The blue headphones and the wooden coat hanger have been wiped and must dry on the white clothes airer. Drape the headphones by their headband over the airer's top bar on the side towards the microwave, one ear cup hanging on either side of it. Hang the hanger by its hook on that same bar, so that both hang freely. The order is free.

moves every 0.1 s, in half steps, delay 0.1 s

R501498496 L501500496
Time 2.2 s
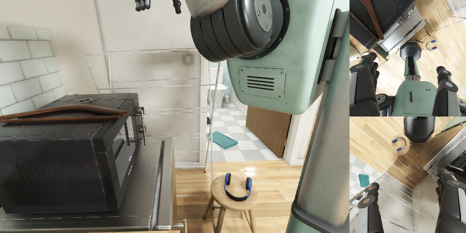C523 R545496481499600500429500429126t500425645i523574647m500574647r477574647e620425471 L491473418500600500571500570126t500576645i523426647m500426647r477426647e494412342

R512502502499500504500t500503500i500496500m500496500r500496500 L492506497502498501500t500496500i500504500m500504500r500504500
R528510510495502507500t500507500i500493500m500493500r500493500e540510501 L478518501503494499500t500493500i500508500m500508500r500508500e478508496
R550518522492504512500t500510500i500490500m500490500r500490500e572516494 L460534505503488499500t500490500i500510500m500510500r500510500e461516497
R567522532490504518500t500511500i500490500m500490500r500490500e596530492 L445548506504484499500t500489500i500510500m500510500r500510500e442526496
R578532538486504523500t500509499i500490499m500490499r500490499e613554498 L433558508507482498500t500490500i500510500m500510500r500510500
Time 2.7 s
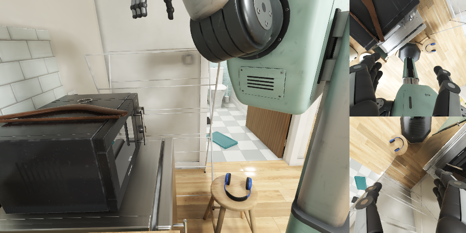C523 R552499485492600496428492431114t500433646i523565647m500565647r477565647e630428471 L484478419500600502567498575115t500568645i523435647m500435647r477435647e489414341

R583540540484504528500t500507499i500489499m500489499r500489499e618572497 L425562509509480499500t500492500i500511500m500511500r500511500
R578548538483504530500t500506500i500489500m500489500r500489500e611582497 L420566510508478501500t500494500i500511500m500511500r500511500
R566550534481504529500t500506500i500489500m500489500r500489500e592592503 L420564510506478500500t500494500i500511500m500511500r500511500
R548554527481502529500t500507500i500489500m500489500r500489500e569592508 L421562508506478500500t500494500i500511500m500511500r500511500
R529558521481502529500t500508500i500489500m500488500r500488500e553596512 L417560507506478502500t500493499i500511500m500511500r500511500
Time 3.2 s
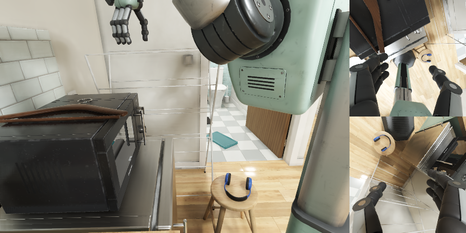C523 R571511496465591479433460438089t500442645i523549647m500549647r477549647e660449471 L463496422501600508550492586089t500557646i523451647m500451647r477451647e472424340

R505560510480500527500t500509500i500488500m500488500r500488500e538604524 L414558504506476502500t500492499i500504500m500504500r500504500
R484562498480498527500t500510500i500488500m500488500r500488500e522602527 L413556501504476501500t500490500i500504500m500504500r500504500
R462564487480496527500t500510500i500488500m500488500r500488500 L410550498501474503500t500490500
R442562477480496527500t500510500i500489500m500489500r500489500 L408542489498472506500t500498500i500503500m500503500r500503500
R428558468481496525500t500510500i500495500m500495500r500495500 L405534479496472505500t500489499i500508499m500508499r500508499
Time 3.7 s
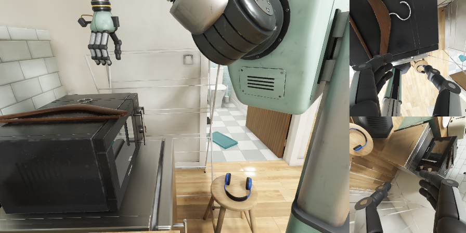C523 R567527497443573462449432447060t500454645i523532647m500532647r477532647e670476477 L439511424497599511529491595069t500546645i523459647m500459647r477459647e461434342

R420552461482494521500t500510500i500495500m500496500r500496500 L405530469492472504500t500500499i500501500m500501500r500501500
R415546457483494519500t500511500 L407532463491472501500t500497500i500499500m500499500r500499500
R413540457485496518500t500512500m500498500r500498500 L408536466494474500500
R413536452486496516500t500504499i500497500m500497500r500497500 L412540467495474496500
R414532450486496514500t500512496i500493498m500492498r500492498 L414546468496474494500t500499500
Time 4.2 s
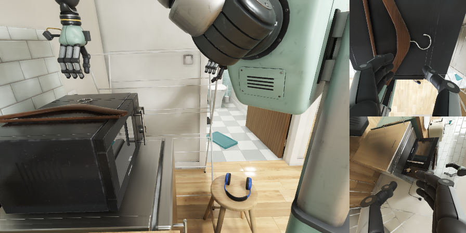C523 R544541487434553447466416458040t500468645i523526647m500526647r477526647e662496486 L413521415495600503504497600064t500542645i523461647m500461647r477461647e456440348

R412530448486496514500t500503499i500501500m500499500r500499500 L419550471496478494500
R415526447487496512500t500505499i500499500m500499500r500499500 L430552477498480495500
R416524445487496512500t500499501i500504501m500504501r500504501 L452556485499486497500
R416522443485496512500 L476558489500492500500
R418520437485498514500t500499501 L494550494
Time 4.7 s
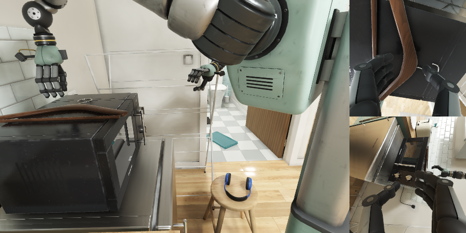C523 R520548473431537438478408469033t500474644i523524646m500524646r477524646e646521492 L395536410500600500486500599064t500542645i523460647m500460647r477460647e451452357

R419518435485498514500i500501500 L502540494e484530498
R422516432485498514500 L504524495
R423516430483500513500 L503510497
R429514426482502515500
R434508422481502517500e446560468
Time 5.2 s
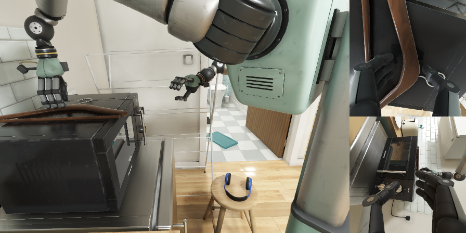C523 R498553454429518432490402484035t500473645i523526647m500525647r477525647e627541489 L394543409500600500485500599064t500542645i523460647m500460647r477460647e447458356

R446504413479504518500
R458498409476506519500
R468494417479506518500
R472494429485506514500
R474496446491504507500
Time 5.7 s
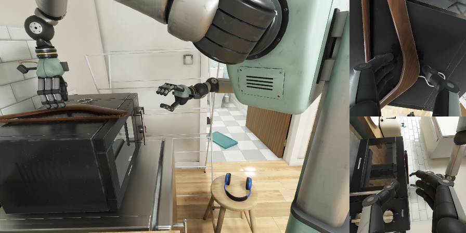C523 R485553432425493434506400504035t500473645i523526647m500525647r477525647e617558476 L394543409500600500485500599064t500542645i523460647m500460647r477460647e447458356

R475498464
R483498481
R494498494
hold
R504498499
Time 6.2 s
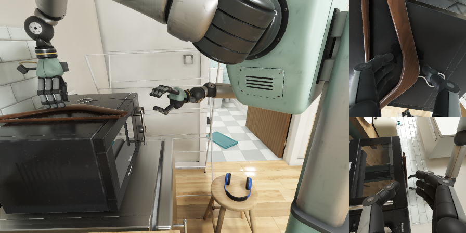C523 R480553425425490435508401507035t500473645i523526647m500525647r477525647e612563471 L394543409500600500485500599064t500542645i523460647m500460647r477460647e447458356

hold
L503498499
hold
R504498499
hold
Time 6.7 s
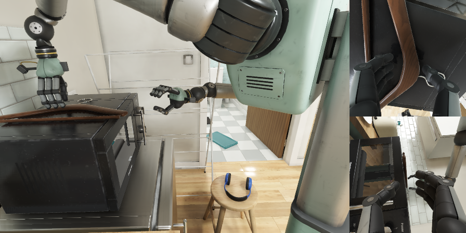C523 R480553425425490435508401507035t500473645i523526647m500525647r477525647e612563471 L394543409500600500485500599064t500542645i523460647m500460647r477460647e447458356

hold
hold
L504500501
L505504504500502500500
L506506506
L506504508500502500500
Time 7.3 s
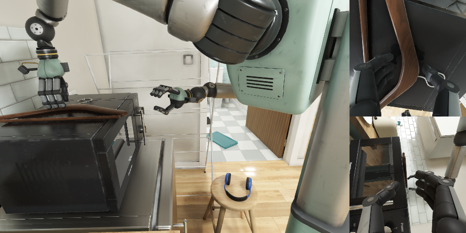C523 R480553425425490435508401507035t500473645i523526647m500525647r477525647e612563471 L394544410500600500486500599064t500542645i523460647m500460647r477460647e447458356

L506504508500502500500
L504506506500502500500
L503508503
L503508499
L503508499e494520504
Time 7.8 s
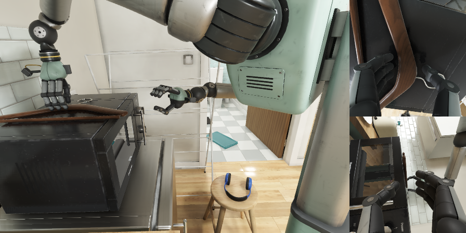C523 R480553425425490435508401507035t500473645i523526647m500525647r477525647e612563471 L394546412500600500487500599064t500542645i523460647m500460647r477460647e447459358

L504510499e492522504
L503510497
L503508497
L504510499
L504498499
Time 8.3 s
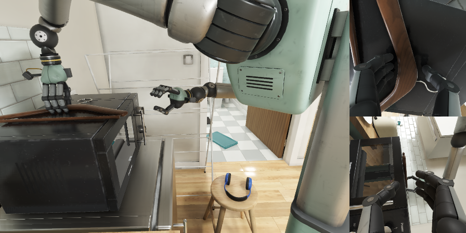C523 R480553425425490435508401507035t500473645i523526647m500525647r477525647e612563471 L394549412500600500487500599064t500542645i523460647m500460647r477460647e446462358

hold
hold
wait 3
Lt500499500i500501500m500501500r500501500
Lt500496500i500504500m500504500r500504500
Lt500495500i500505500m500505500r500505500
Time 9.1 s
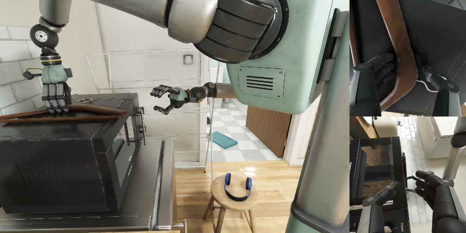C523 R480553425425490435508401507035t500473645i523526647m500525647r477525647e612563471 L395549412500600500487500599064t500541645i523460647m500460647r477460647e446462358

Lt500495500i500505500m500505500r500505500
Lt500495500i500505500m500505500r500505500
Lt500495500i500505500m500505500r500505500
Lt500495500i500505500m500505500r500505500
Lt500495500i500505500m500505500r500505500
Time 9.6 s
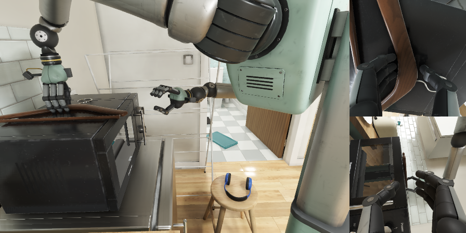C523 R480553425425490435508401507035t500473645i523526647m500525647r477525647e612563471 L395549412500600500487500599051t500536645i523466647m500467647r477467647e446462358

Lt500495500i500505500m500505500r500505500
Lt500495500i500505500m500505500r500505500
Lt500495500i500501500m500505500r500505500
Lt500500499m500505500r500501500
Lm500505500
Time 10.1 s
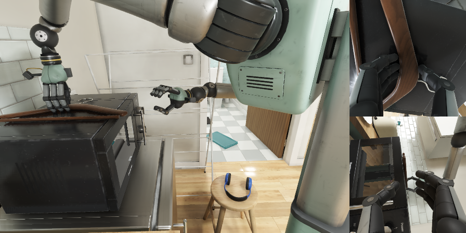C523 R480553425425490435508401507035t500473645i523526647m500525647r477525647e612563471 L395549412500600500487500599040t500532645i523470647m500474647r477472647e446462358

Lt500497499i500502499m500501499r500502499
Lt500492499i500503499m500501499r500504499
Lt500489498i500505499m500502499r500505499
Lm500503499
Lt500494499i500503499r500503499
Lr500504499
hold
Li500503500m500502500
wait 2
L521498501500504500500
L538498505500510500500
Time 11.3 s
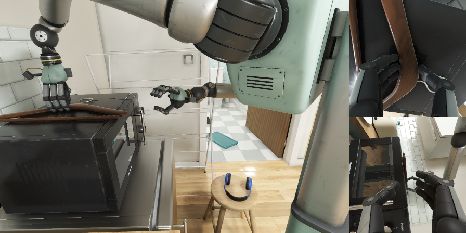C523 R480553425425490435508401507035t500473645i523526647m500525647r477525647e612563471 L395549412500600500487500599039t500531645i523471647m500475647r477473647e446462358

L557498507500514500500
L569498509500516500500
L576498512500516500500
L578498513501518498500
L580498513501520498500
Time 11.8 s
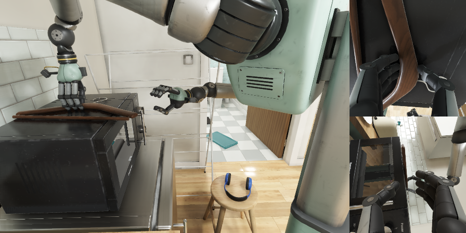C523 R480553425425490435508401507035t500473645i523526647m500525647r477525647e612563471 L409549415499600500499500600038t500531645i523471647m500475647r477473646e446459351

L578498513500518500500
L574498511500516500500
L569498509501516498500
L555498507501512498500
L538498505500508500500t500497500r500503500
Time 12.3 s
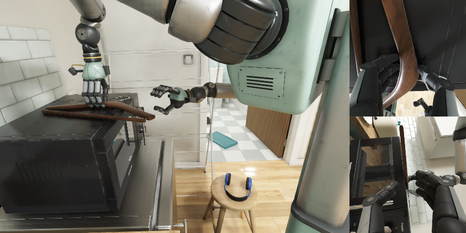C523 R480553425425490435508401507035t500473645i523526647m500525647r477525647e612563471 L429549418500600500516500599038t500530645i523472647m500475647r477473646e446456348

L520500503t500499500i500501500m500501500r500501500
Lt500501500i500499500m500499500r500499500
hold
Lt500501500i500498500m500498500r500499500
Lt500502500i500498500r500499500
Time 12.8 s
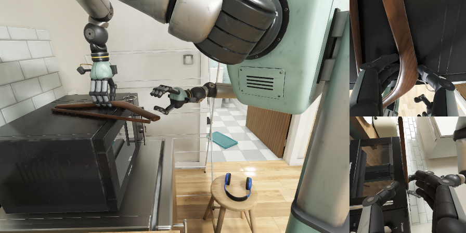C523 R480553425425490435508401507035t500473645i523526647m500525647r477525647e612563471 L434549419500600500520500598039t500531645i523471647m500474647r477472647e447456348

Lt500504500i500496500m500497500r500497500
Lt500506500i500496500m500493500r500493500
Lm500493500r500494500
Lt500502500r500496500
L503494499r500499500
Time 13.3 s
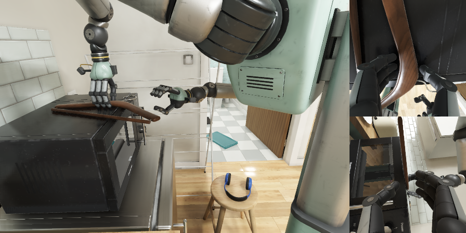C523 R480553425425490435508401507035t500473645i523526647m500525647r477525647e612563471 L434549419500600500520500598051t500536645i523467647m500468647r477466647e447456348

L503482499
L503468499
L501454498
L501444498500502500500e516470502
L503440499
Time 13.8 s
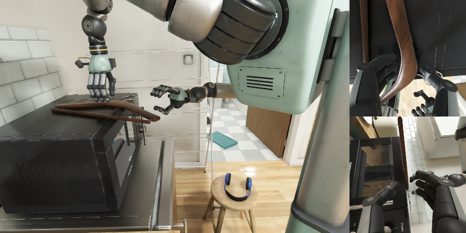C523 R480553425425490435508401507035t500473645i523526647m500525647r477525647e612563471 L433541419500600500520500598053t500536645i523466647m500466647r477466647e448453348

L503442499
L503454499
L503468499e516478508
hold
L501494498
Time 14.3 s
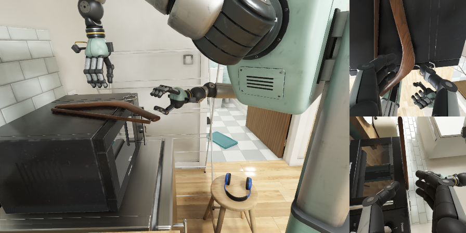C523 R480553425425490435508401507035t500473645i523526647m500525647r477525647e612563471 L434529419500600500520500598053t500536645i523466647m500466647r477466647e452446347

hold
hold
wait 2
L505498498
hold
hold
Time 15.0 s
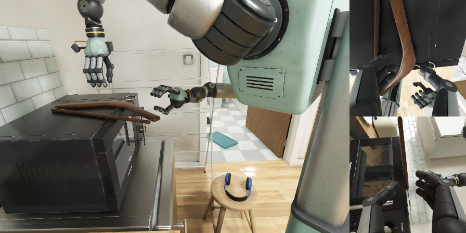C523 R480553425425490435508401507035t500473645i523526647m500525647r477525647e612563471 L434529419500600500520500598053t500536645i523466647m500466647r477466647e453445347

hold
R489498488 L497486508504498501500
R474498476500502500500 L491474518509498505500
R459498466500504500500 L482462526514498509500
R451498459500506500500 L475452529515498512500
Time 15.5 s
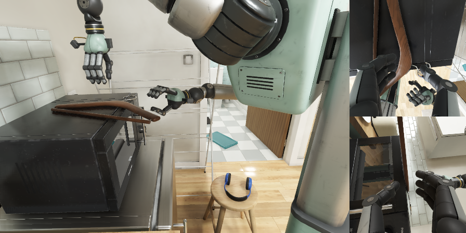C523 R476553422424490436508401507035t500473645i523526647m500525647r477525647e609564470 L432526422498600504519496598053t500536645i523466647m500466647r477466647e453444347

R450498455 L468438529516496514500
R455498461502504501500 L466430524516494516500
R461498467 L472432513509492516500
R466496471 L477438505503492516500
R473498475 L485452501498492512500
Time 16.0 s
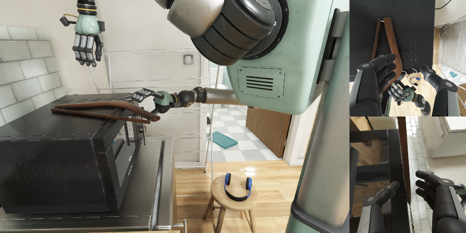C523 R463553411422490438508401506035t500473645i523526647m500525647r477525647e596567463 L423509428484597515515487598053t500536645i523466647m500466647r477466647e456440346

R479500480 L492468499497494508500
R489500490 L498484499498498506500
hold
hold
Rt500501500i500498500m500498500r500498500
Rt500504500i500495500m500495500r500495500
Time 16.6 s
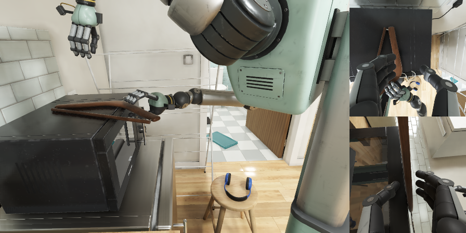C523 R459553408422490438508401506035t500473645i523526647m500525647r477525647e591568461 L420503428478597513513490599053t500536645i523466647m500466647r477466647e460436348

hold
Rt500504500i500495500m500495500r500495500 L503498499
Rt500504500i500495500m500495500r500495500
Rt500504500i500495500m500495500r500495500
Rt500504500i500495500m500495500r500495500
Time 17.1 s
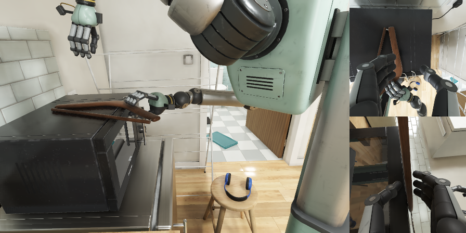C523 R459553408422490438508401506023t500478645i523519647m500519647r477519647e591568461 L420503428478597513513490599053t500536645i523466647m500466647r477466647e460436348

Rt500504500i500495500m500495500r500495500
Rt500504500i500495500m500495500r500495500
Rt500504500i500495500m500495500r500495500
Rt500504500i500495500m500495500r500501500
Rt500504501i500495500m500494500r500501500
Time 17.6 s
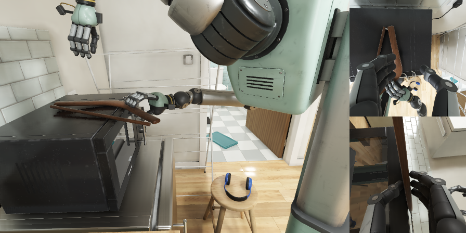C523 R459553408422490438508401506012t500483645i523512647m500513647r477513647e591568461 L420503428478597513513490599053t500536645i523466647m500466647r477466647e460436348

Rt500499500i500498500m500500499
Rt500510496i500495498m500494497r500493498
Rt500520490i500490495m500488494r500487495
Rt500527485i500485493m500484493r500483493
Rr500485494
hold
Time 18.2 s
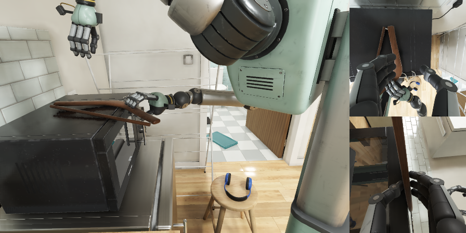C523 R459553408422490438508401506008t500485644i523510646m500511646r477512646e591568461 L420503428478597513513490599053t500536645i523466647m500466647r477466647e460436348

Rr500485494
Rt500525487m500484493
hold
R503494499
R503478499
R502458501
R502438501
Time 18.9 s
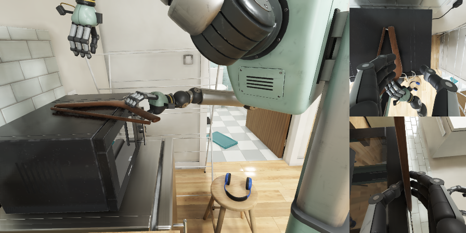C523 R459551408422490438508400506008t500485644i523510647m500511646r477511646e591568461 L420503428478597513513490599053t500536645i523466647m500466647r477466647e460436348

R502428505502502501500i500484492r500486494
R505430527509508499500
R507438558515514499500
R506444579520518497500
R504446591523520495500
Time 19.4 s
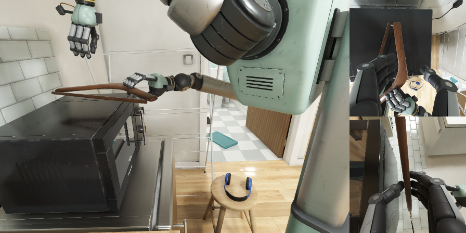C523 R459534414419495442507400500008t500485644i523510647m500511646r477511646e589563467 L420503428478597513513490599053t500536645i523466647m500466647r477466647e460436348

R498444595524522493500
R493446593524524492500
R487452591524526487500
R484460588521526482500
R487470580518526479500
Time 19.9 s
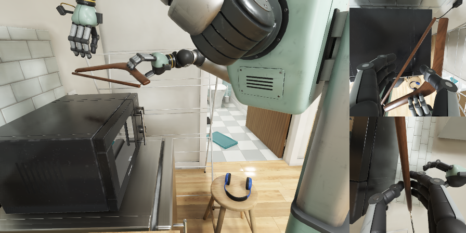C523 R457521440408513462496403477008t500485644i523510646m500511646r477511646e587549482 L420503428478597513513490599053t500536645i523466647m500466647r477466647e460436348

R491480573515524476500
R496488564514524473500
R503494556514522473500
R509498554513522470500
R512500551511522470500
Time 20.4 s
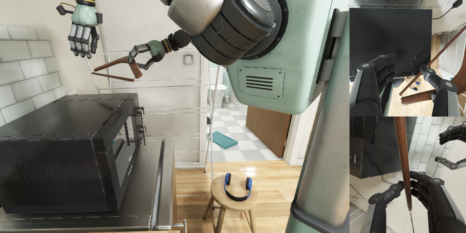C523 R454517460409538486468411468008t500485644i523510646m500511646r477511646e578530492 L420503428478597513513490599053t500536645i523466647m500466647r477466647e460436348

R515504548513522470500e469416517
R518506546513520470500e475402517
R521506548511520468500e481394517
R525508545511520468500e480396508
R526508545513520470500e481400500 Le499502508
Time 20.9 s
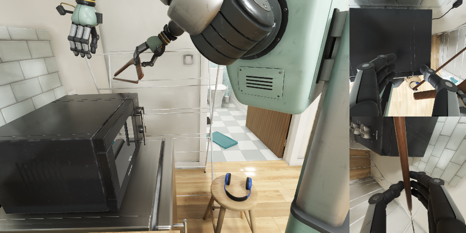C523 R457519474423563508438428468008t500485644i523510646m500511646r477511647e571507497 L420503428478597513513490599053t500536645i523466647m500466647r477466647e460436347

R528508546513520470500e481408493
R529510544511520470500e478398484
R529510544511520470500e479392476 Le504496508
R532508547513522470500e477398469
R533508545513520469500e470410460
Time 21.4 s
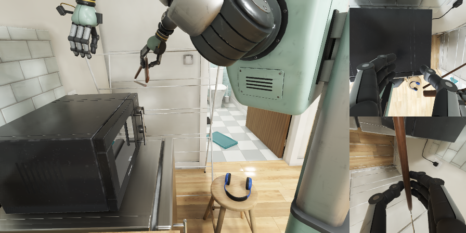C523 R464523487447580528416452476008t500485644i523510646m500511646r477512647e567479494 L420503428478597513513490599053t500536645i523466647m500466647r477466647e460436347

R535510546511520468500e464420451
R533510544511520470500e462430446
R532508541512518472500e458446445
R529508538511516476500e457464449
R524506530509514482500e463480460
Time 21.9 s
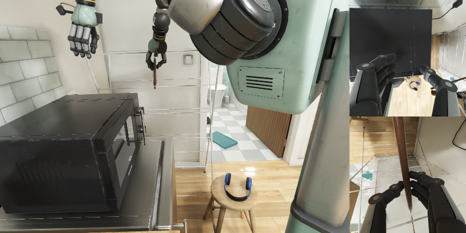C523 R473526500478587544403480489008t500485644i523510646m500511646r477512647e560458482 L420503428478597513513490599053t500536645i523466647m500466647r477466647e460435348

R519502519507508487500e472490471
R512500508505504493500
hold
hold
hold
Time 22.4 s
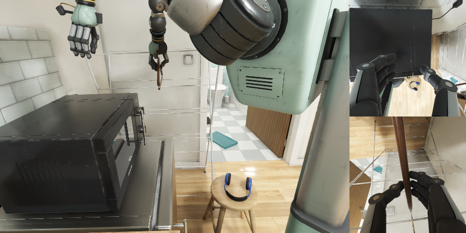C523 R476528505490586550400491496008t500485644i523510646m500511646r477512647e555454475 L420503428478597513513490599053t500536645i523466647m500466647r477466647e460435347

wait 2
R504496514501502503500e498496495
R503494533e500490494
R503492546502504505500t500524487i500485493m500485494r500484493e500490494
R504492550502504505500e499492496
R502500547502502505500e497504501
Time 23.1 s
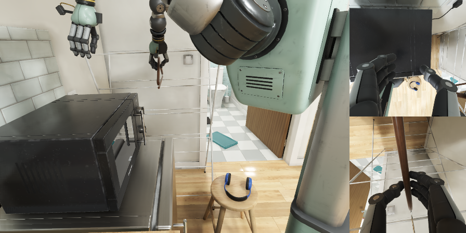C523 R476527511489586551401489497008t500485644i523510646m500511646r477512647e555452475 L420503428478597513513490599053t500536645i523466647m500466647r477466647e460435347

R502510543503502503500e498514506
R504520536
R505522527
R505526523
R504528518
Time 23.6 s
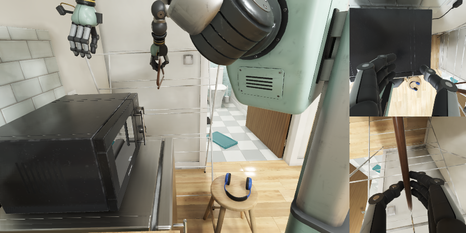C523 R475531522489585552401487499008t500485644i523510646m500511647r477512647e555455476 L420503428478597513513490599053t500536645i523466647m500466647r477466647e460435347

R504528512
R504522506
R504512499
hold
hold
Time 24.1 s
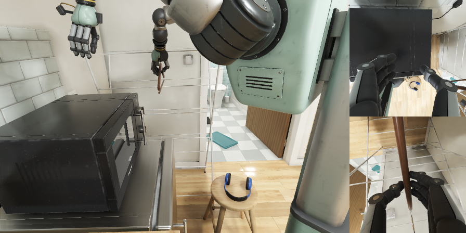C523 R476538525489585552401487499008t500485644i523510646m500511647r477512647e555459479 L420503428478597513513490599053t500536645i523466647m500466647r477466647e460435347

hold
R503498499
hold
R503502499499500502500
R503506499
R504508499
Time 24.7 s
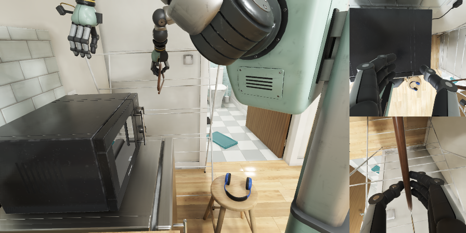C523 R475538525488585551401486499008t500485644i523510646m500511647r477512647e555459479 L420503428478597513513490599053t500536645i523466647m500466647r477466647e460435347

R504508499
R504508499
R503508499
R503508499
R503510497
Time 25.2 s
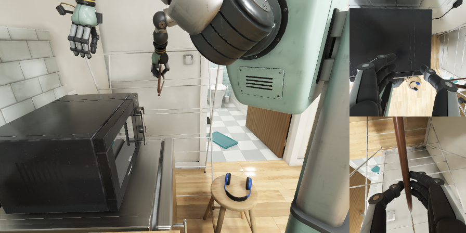C523 R475541525488585551401486499008t500485644i523510646m500511647r477512647e555460479 L420503428478597513513490599053t500536645i523466647m500466647r477466647e460435347

R505510498
R503496497
hold
R501498498
hold
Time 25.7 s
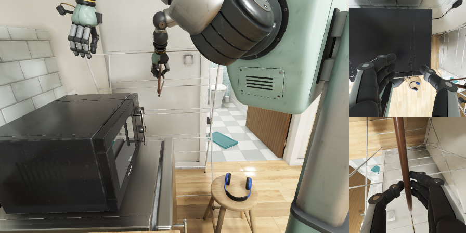C523 R475541525488585552401486499008t500485644i523510646m500511647r477512647e555461479 L420503428478597513513490599053t500536645i523466647m500466647r477466647e460435347

hold
hold
Rt500515494i500491496m500491496r500490496
Rt500503499i500498499m500498499r500498499
R504500499t500499500i500501500m500501500r500501500
hold
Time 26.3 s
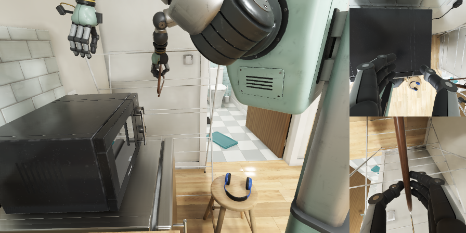C523 R475541525488585552401486499010t500484644i523511646m500512647r477512647e555461479 L420503428478597513513490599053t500536645i523466647m500466647r477466647e460435347

Rt500500499i500501500m500501500r500501500
Rt500500499r500501500
Rt500496500i500504500m500504500r500504500
Rt500491501i500510500m500510500r500509500
Rt500487501i500512500m500512500r500511500
